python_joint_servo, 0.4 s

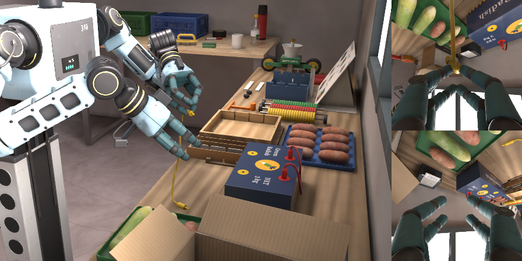R joints 21 57 -10 120 -107 71 84, 519 -231 287, 54 46 -71, -65 76 0, 32, tips 18 -24 131, 19 24 131, -19 24 131, -19 -24 131. L joints 29 27 -39 135 -146 80 109, 446 1 293, 56 -56 -61, 71 71 0, 7, tips 19 11 131, 19 -12 131, -19 -6 130, -19 5 130. Torso joints 766. Base. Camera 801 -989 635, -30 88 -37, 95 32 0
right.servo_j([0.368, 0.989, -0.177, 2.086, -1.875, 1.246, 1.459])
right.gripper.move(0.032)
right.move_thumb(0.018, -0.024, 0.131)
right.move_index(0.019, 0.024, 0.131)
right.move_middle(-0.019, 0.024, 0.131)
right.move_ring(-0.019, -0.024, 0.131)
left.servo_j([0.514, 0.479, -0.680, 2.359, -2.544, 1.404, 1.897])
left.gripper.move(0.007)
left.move_thumb(0.019, 0.011, 0.131)
left.move_index(0.019, -0.012, 0.131)
left.move_middle(-0.019, -0.006, 0.130)
left.move_ring(-0.019, 0.005, 0.130)
torso.move(0.766)
base.move(0.000, 0.000, 0.000)

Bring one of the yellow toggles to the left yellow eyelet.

right.servo_j([0.367, 0.989, -0.176, 2.086, -1.874, 1.245, 1.459])
right.move_middle(-0.019, 0.025, 0.131)
right.move_ring(-0.019, -0.025, 0.131)
left.servo_j([0.857, 0.245, -0.636, 2.286, -2.435, 1.691, 2.011])
left.gripper.move(0.000)
left.move_thumb(0.019, 0.000, 0.127)
left.move_index(0.019, 0.005, 0.122)
left.move_middle(-0.019, 0.009, 0.123)
left.move_ring(-0.019, -0.009, 0.123)
